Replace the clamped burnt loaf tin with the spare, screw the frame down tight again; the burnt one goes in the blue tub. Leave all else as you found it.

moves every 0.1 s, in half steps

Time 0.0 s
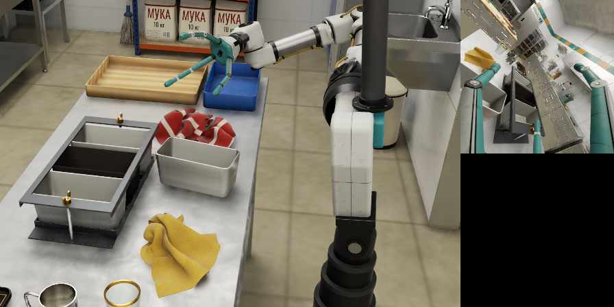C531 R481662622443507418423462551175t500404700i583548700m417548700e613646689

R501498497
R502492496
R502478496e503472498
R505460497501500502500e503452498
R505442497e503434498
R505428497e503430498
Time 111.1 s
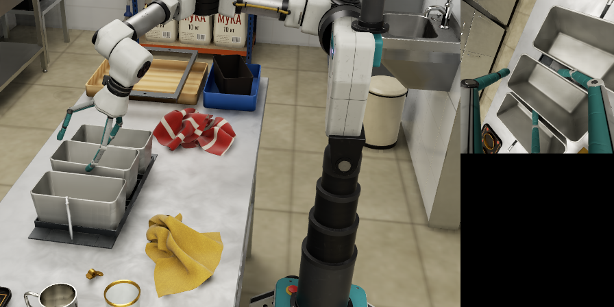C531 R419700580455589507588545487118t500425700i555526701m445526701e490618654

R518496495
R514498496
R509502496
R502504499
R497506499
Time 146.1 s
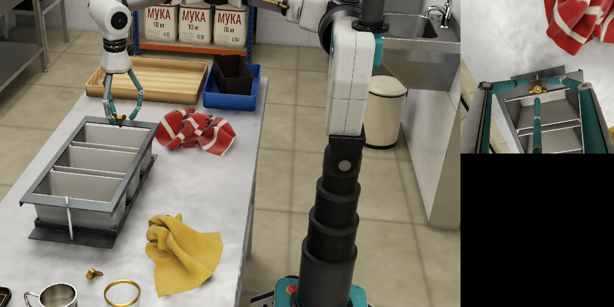C531 R432701629500600500563500422051t500468699i527516700m472516699e499621688

hold
hold
R504498495
R506494491
R512488482
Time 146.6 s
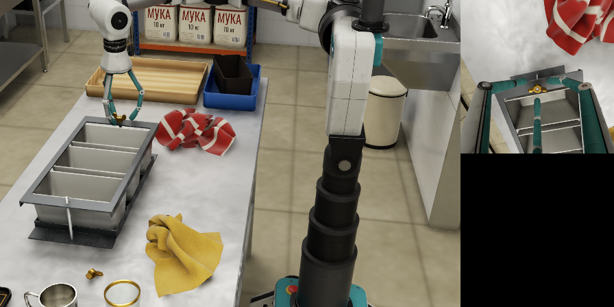C531 R432701629500600500563500422051t500468699i527516700m472516699e499621688

R520482480
R535484487
R543490493
R549494492
R545498478
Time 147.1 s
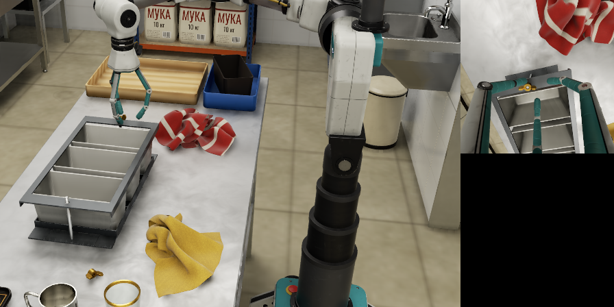C531 R438699627500600500563500422051t500468699i527516700m472516699e501620691

R534498464
R518498455
R499498451
R481498455
R466498465t500502500
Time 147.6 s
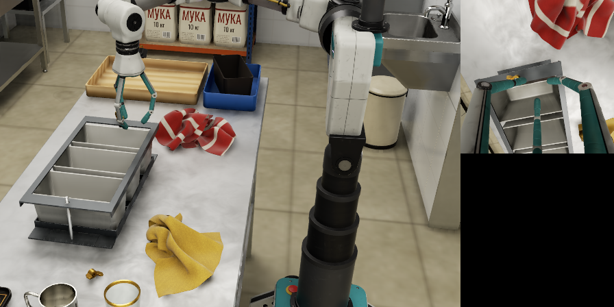C531 R441699619500600500563500422053t500466700i527516700m472516699e499619687

R458500482
R453500502t500503500
R460500523
R476498540t500498500
R494498547t500496500
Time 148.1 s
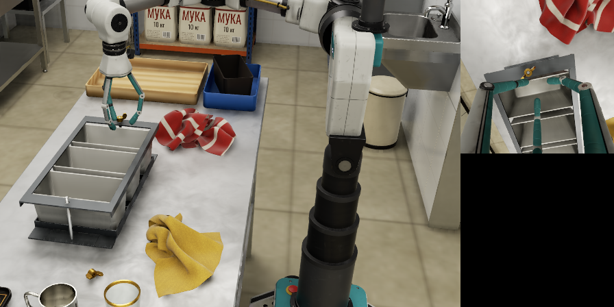C531 R433699620500600500563500422048t500472699i527516700m472516699e497621683

R513498546t500495501
R530498540t500494501
R544498524
R551498505
R549498483
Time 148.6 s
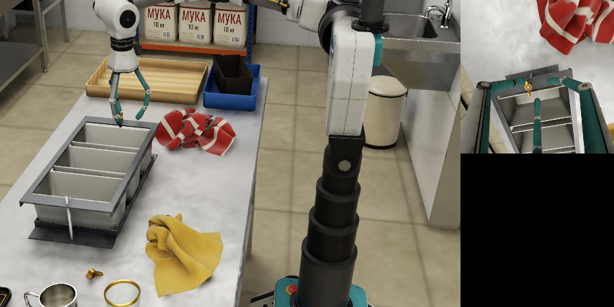C531 R438699627499600500563500422054t500464700i527516700m472516699e501620691

R537498464
R521498451t500503500
R502498448t500505499
R483498451t500506499
R467498464t500507499
